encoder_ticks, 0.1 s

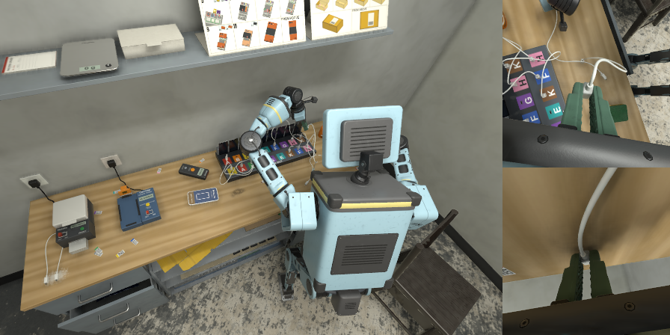R joints 125 20 -125 83 69 -81 -48, 615 -242 820, 29 -54 -79, 88 47 1, 10. L joints 141 37 -85 84 129 -90 -46, 512 125 1164, -9 -49 -87, -98 18 1, 10. Torso joints 388. Base. Camera -433 529 2036, 61 -9 -78, -7 -100 6
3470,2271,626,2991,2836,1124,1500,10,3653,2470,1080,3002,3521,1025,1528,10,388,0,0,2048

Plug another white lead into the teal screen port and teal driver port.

3468,2271,626,2990,2836,1127,1500,0,3653,2470,1080,3001,3521,1025,1528,0,388,0,0,2048
